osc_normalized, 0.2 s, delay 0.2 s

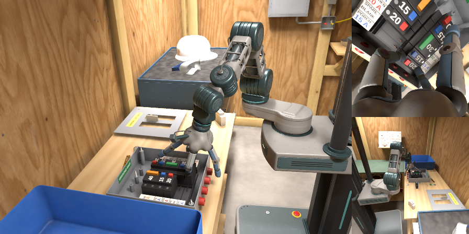R 442 274 85, 24 -3 -97, -11 -99 0, 38, tips 0 -29 156, 109 0 150, 0 28 157, -98 0 156. Base. Camera 331 1069 704, 17 -87 -47, -99 -16 -6

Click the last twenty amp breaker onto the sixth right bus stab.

[0.001, 0.002, -0.040, 0.000, 0.000, 0.000, 0.72, 0.000, 0.000, 0.000, 0.000, 0.000, 0.000, 0.000, 0.000, 0.000, 0.000, 0.000, 0.000, 0.000, 0.000, 0.000]
